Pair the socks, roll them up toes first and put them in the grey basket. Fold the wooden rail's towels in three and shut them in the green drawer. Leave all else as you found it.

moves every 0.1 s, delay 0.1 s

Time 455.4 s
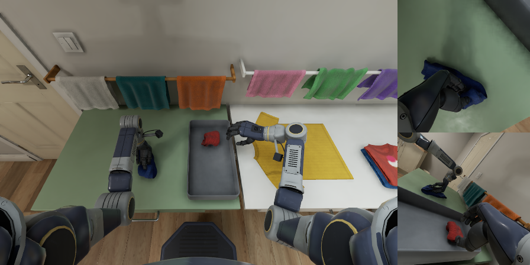C556 R542651340456588517418453532037t515521624i521573625m504573625r487573622l472576609e564630255 L441680321496568427497427432004t515462624i521443625m504444626r487445622l472443609e445627265 E500555

L499501500512501499500t500505500i500496500m500496500r500495500l500496500
L500500500513500499500t500503500i500498500m500498500
L500500499513500499500t500502500i500498500m500498500r500497500l500497500
L500500499513500499500
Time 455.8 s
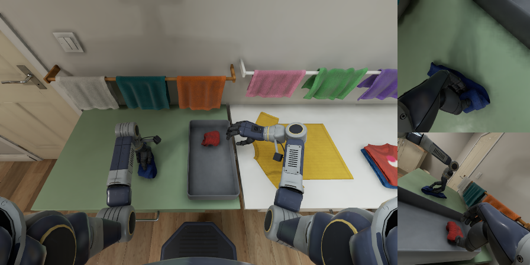C556 R542651340456588517418453532037t515521624i521573625m504573625r487573622l472576609e564630255 L441681322497583444495444418013t515467624i521439625m504439626r487439622l472437610e447631253 E500555

L500500499513500499500t500502500i500498500m500498500r500498500l500498500
L500500498513500499500
L500500498512500499500t500502500i500497500m500498500r500498500l500498500
L500500499512500499500i500498500r500498500
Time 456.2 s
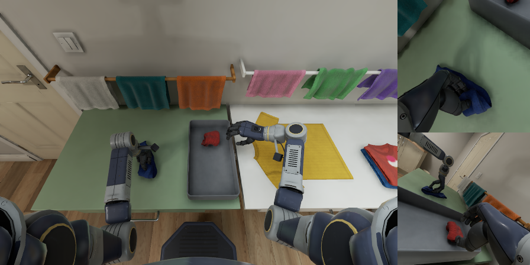C556 R542651340456588517418453532037t515521624i521573625m504573625r487573622l472576609e564630255 L441681322498592461495461408017t515469624i521437625m504437626r487437622l472435610e450632243 E500555

L500499499513500500500t500502500i500498500m500498500r500497500l500497500
L500499498513500500500r500498500
L500499498513500499500t500503500i500498500m500498500r500498500l500498500
L500499498513500499500
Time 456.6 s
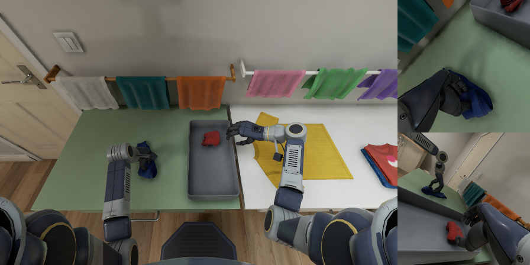C556 R542651340456588517418453532037t515521624i521573625m504573625r487573622l472576609e564630255 L441681323498598480494480402021t515471624i521435625m504435626r487434622l472432610e453632232 E500555

L500499498511500499500i500498500m500498500r500499500l500499500
L500499499503500500500r500499500
L500499501495499500500t500501500i500499500r500499500l500499500
L500497502490500500500
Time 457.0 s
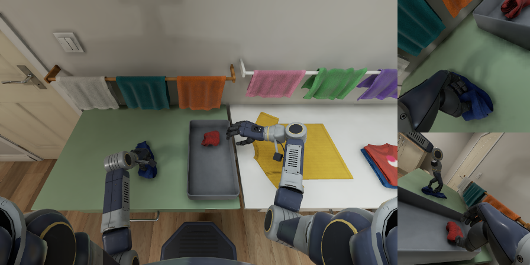C556 R542651340456588517418453532037t515521624i521573625m504573625r487573622l472576609e564630256 L441681323499599487494487401024t515473624i521433625m504433626r487433622l472431610e455632228 E500555

L500496501488500501500i500499500m500499500r500499500l500499500
L500495500488500501500
L500495499489500501500
L500496499491500500500
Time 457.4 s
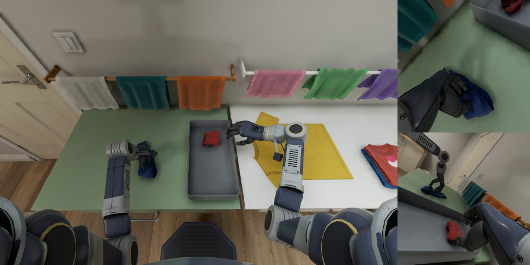C556 R542651340456588517418453532037t515521624i521573625m504573625r487573622l472576609e564630255 L441679323498595468495468405026t514474624i521433625m504432626r487432622l472430610e451632239 E500555

L500496499494500500500
L500497499497500500500
hold
hold
